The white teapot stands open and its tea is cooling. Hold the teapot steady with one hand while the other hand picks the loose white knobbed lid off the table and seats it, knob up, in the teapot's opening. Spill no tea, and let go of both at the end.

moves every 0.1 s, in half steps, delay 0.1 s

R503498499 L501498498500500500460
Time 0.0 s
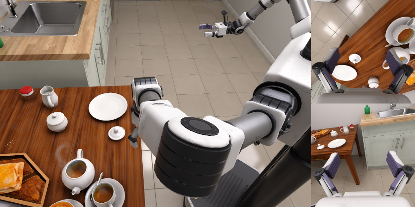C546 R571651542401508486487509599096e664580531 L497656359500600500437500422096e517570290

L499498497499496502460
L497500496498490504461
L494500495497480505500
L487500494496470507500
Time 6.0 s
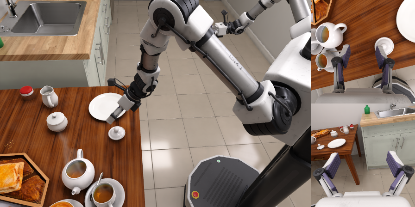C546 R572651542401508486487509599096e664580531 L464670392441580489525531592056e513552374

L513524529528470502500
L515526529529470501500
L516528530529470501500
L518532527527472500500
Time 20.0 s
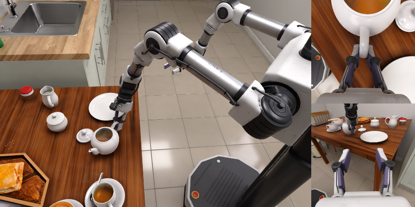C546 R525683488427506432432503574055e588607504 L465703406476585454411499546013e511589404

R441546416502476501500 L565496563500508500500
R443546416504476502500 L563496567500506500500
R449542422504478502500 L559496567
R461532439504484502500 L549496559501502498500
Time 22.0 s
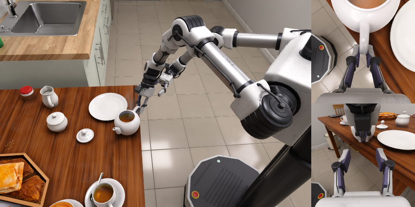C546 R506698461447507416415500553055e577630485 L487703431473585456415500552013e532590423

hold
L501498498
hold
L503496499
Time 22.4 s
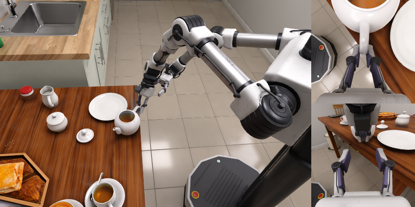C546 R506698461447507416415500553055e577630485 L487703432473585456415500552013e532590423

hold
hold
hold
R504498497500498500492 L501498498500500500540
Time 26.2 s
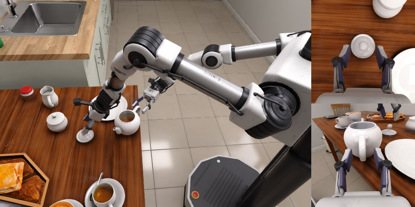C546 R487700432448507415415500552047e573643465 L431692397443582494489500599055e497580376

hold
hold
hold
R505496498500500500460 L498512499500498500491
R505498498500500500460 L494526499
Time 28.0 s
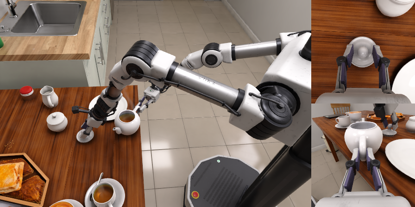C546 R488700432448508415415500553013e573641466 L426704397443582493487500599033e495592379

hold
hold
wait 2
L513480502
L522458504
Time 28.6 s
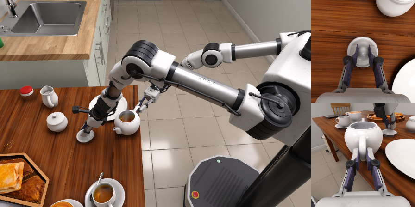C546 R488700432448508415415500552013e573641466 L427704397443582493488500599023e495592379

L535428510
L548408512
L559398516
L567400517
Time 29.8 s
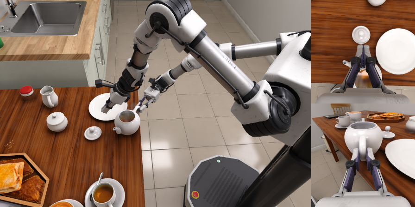C546 R488700432448508415415500552013e573641466 L453674404443582493487500599000e512559383

L495508497500500500540
R504496500 L483522494501502498540
R504496500 L469540490500504496540
L461548488501504494540
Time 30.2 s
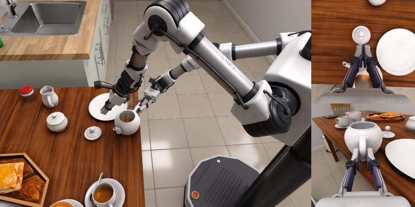C546 R488700432447508415415500553013e573641466 L451676404443582493488500599009e510562382

L459554489501504494522
L463554489501504494500
L471544490500504496500
L481530493501504498500
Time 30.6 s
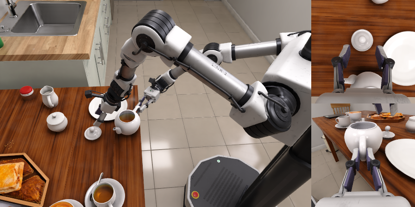C546 R488700432448508415415500553013e573641466 L443687401447585495491500600055e502572379

L492514498
hold
L503498499
hold
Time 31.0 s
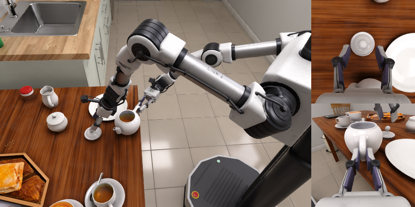C546 R488700432448508415415500553013e573641466 L440692401448586496492500600055e500576379

hold
L498512499500500500491
L492528498
L487542498
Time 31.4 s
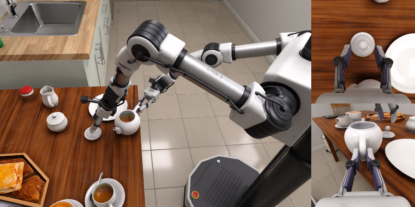C546 R488700432447508415415500553013e573641466 L439693401448586496492500600047e499577379

L486546497
L486540497500500500500
L490532497
L496516498
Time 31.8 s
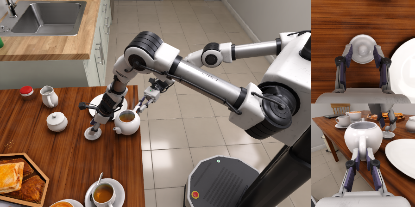C546 R488700432448508415415500553013e573641466 L435702400449586496492500600046e497586380

hold
hold
hold
hold
L503498499500500500460
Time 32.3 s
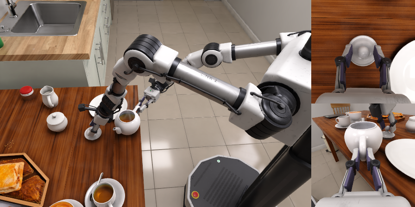C546 R488700432448508415415500553013e573641466 L435704400449586496492500600046e496588381

L503498499500500500460
L505498498500500500460
L505498498500500500477
hold
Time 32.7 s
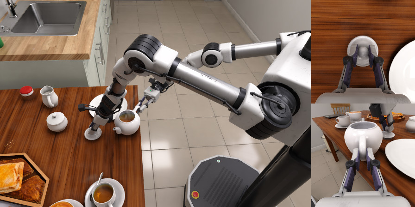C546 R488700432448508415415500553013e573641466 L435704400449586496492500600023e496588381

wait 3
L511482501
L519462503
L529436505
L537418507
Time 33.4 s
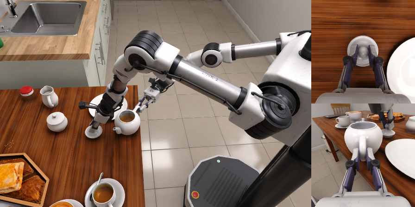C546 R488700432448508415415500552013e573641466 L436699401449586496492500600023e497585380

L544404510
L550402511
L565412514
L580430519
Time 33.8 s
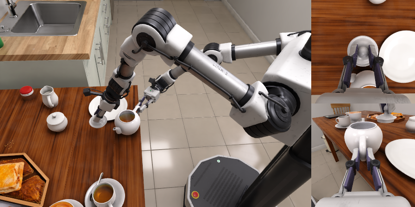C546 R488700432448508415415500553013e573641466 L445681403448586496492500600023e503569378

L593458523
L601482525
L599502524
L590512522
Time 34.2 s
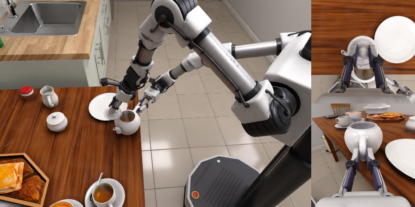C546 R488700432448508415415500553013e573641466 L462674407448585496492500600023e515557385

L568518516
L548520510
L527514504
L513506502
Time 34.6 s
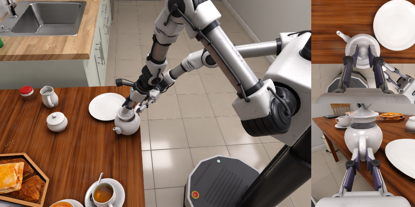C546 R488700432448508415415500553013e573641466 L474677410449586496492500600023e524556396

hold
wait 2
L504500500
L504502500
L504504500
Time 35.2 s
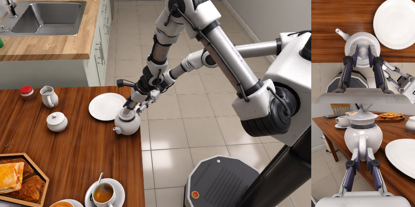C546 R488700432448508415415500553013e573641466 L475678411449586496492500600023e524557398

L504508500
L503510499
L503510499
L503508499
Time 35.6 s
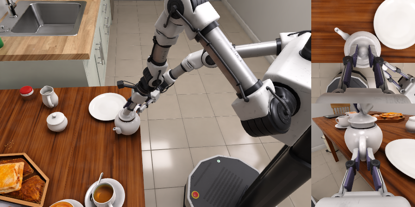C546 R488700432448508415415500553013e573641466 L475680411449586496492500600023e523558398

L504510500
L504510500
L504510500
L503508499
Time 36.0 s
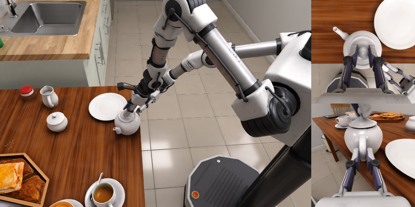C546 R488700432448508415415500553013e573641466 L475682411449586496492500600023e522560399

L503508499
L503510499
L504498500
hold
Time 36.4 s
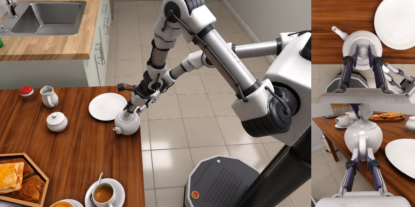C546 R488700432447508415415500553013e573641466 L475684411448586496493500600023e522561400

L503498499
hold
hold
hold
L503498499499500502523
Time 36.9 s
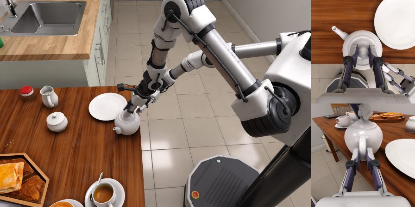C546 R488700432448508415415500553013e573641466 L475684411449586496492500600023e522561399

hold
hold
hold
hold
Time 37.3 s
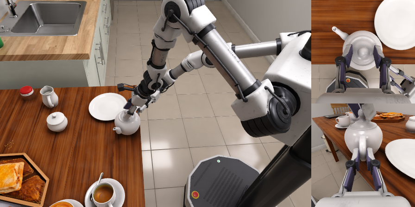C546 R488700432448508415415500553013e573641466 L475683411448586496492500600046e522561400

hold
R504496500500500500540 L507490499500492500509
R506496501500500500540 L510480498500484500500
R514496513500500500539 L513468500499474502500
R522494528 L517462502498468504500
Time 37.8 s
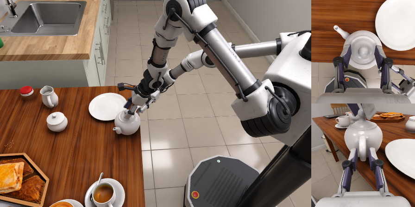C546 R488700432448508415415500552036e573641466 L475682410449586493487500599055e524560401

R535492551 L520464510498462504500
R546490565 L520472519499462502500
R551484578 L522486528499460502500
R553482582 L521496535499460502500
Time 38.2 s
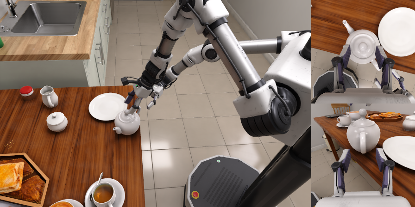C546 R494699441447508415415500553055e573635472 L478675412450584480464500593055e533557406

R556478585 L521506539499460502500
R557476584 L519514538499460502500
R551474578 L519522534499460502500
R545476571 L518528531499460502500
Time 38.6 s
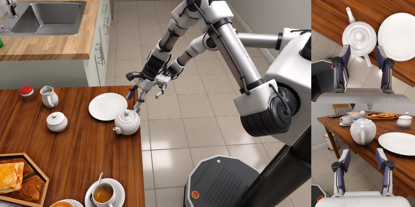C546 R504695457447508416415500553055e575627483 L482676420456583467440501580055e539563415

R536480553 L516532530499460502500
R526486537 L515534529499462502500
R515492519 L513528524499468502500
L510520516499476502500
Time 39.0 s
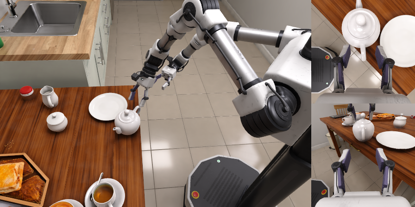C546 R511692469447508415415500553055e579623491 L485682427466582455421501561055e538573420

L505508507
L504502502500496500500
hold
hold
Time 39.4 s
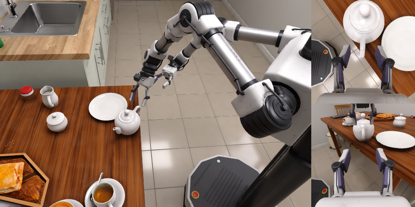C546 R512691470448508415415500553055e579622492 L486685429470582451415500552055e537578422

hold
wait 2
R499500497 L500498496
R497500496
L499500497
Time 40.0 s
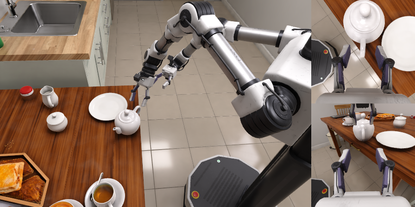C546 R512692470448508415415500552055e579623492 L486685429471582451415500552055e537578422

hold
hold
hold
L503512499502500501489
L503526499
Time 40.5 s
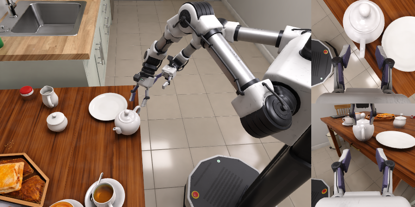C546 R511692470448508415415500553055e579623491 L486685429471582451415500552055e536578421

L503540499
L500548500
L500552500
L503552499
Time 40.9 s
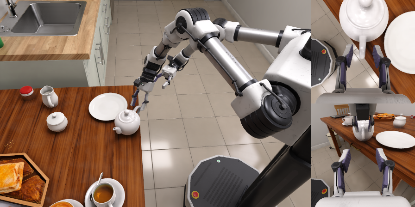C546 R511692470448508415415500553055e579623491 L486694429471582451414500552044e534583422

L503542499
L503532499
L502518501
hold
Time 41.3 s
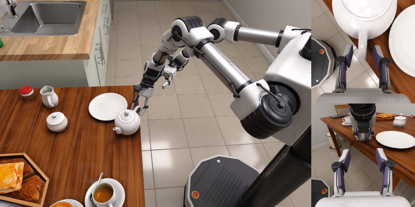C546 R511692470448508415415500553055e579623491 L486702429471582451414500552044e532591423

L501498498
hold
hold
L501498498499500502460
L503498499499500502460
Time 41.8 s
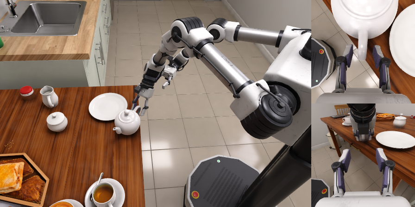C546 R511692470448508415415500553055e579623491 L486703429470582451415500552044e531592423

L503498499500500500460
hold
hold
hold
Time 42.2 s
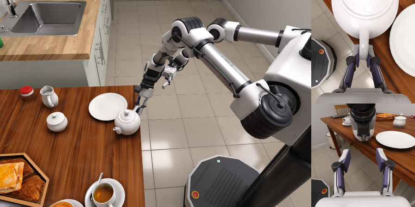C546 R511692470448508415415500553055e579623491 L486703429470582451414500552013e531592423

hold
hold
L493492488
L485486475
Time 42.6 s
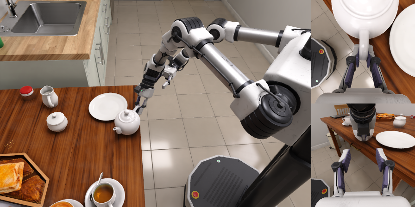C546 R511692470448508415415500553055e579623491 L486703429470582451414500552013e531592423

L475486461
L466492452
L457498443
L450498438499498502500
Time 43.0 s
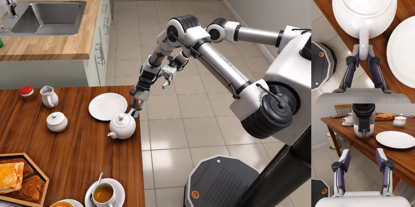C546 R511692470448508415415500553055e579623491 L480701422470582452415500552013e527589420

L447498436499496502500
L447498436500494500500
L445496440500490500500
L442496441499490502500
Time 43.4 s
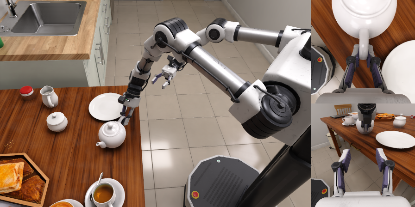C546 R511692470448508415415500553055e579623491 L469701410472582451413500549013e517588411

L440496440499488502500
L439496439499486502500
L438496441499482502500
L436496440499480502500
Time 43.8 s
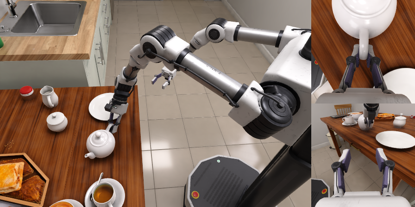C546 R511692470448508415415500553055e579623491 L457701398477582448409500541013e507591400

L439498439499476502500
L441498438501474503500
L445498435501472503500
L447496436499472502500
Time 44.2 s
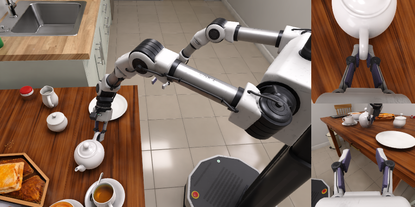C546 R511692470448508415415500553055e579623491 L444701386486582445403500524013e499597390

L455496438499472502500
L460496440499472502500
L468496447499476502500
L475498455499480502500
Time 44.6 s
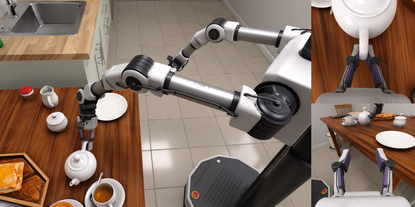C546 R511692470448508415415500553055e579623491 L434701374498582443400500504013e494606381

L484504465499484502500
L490508475499488502500
L498506486
L503500495
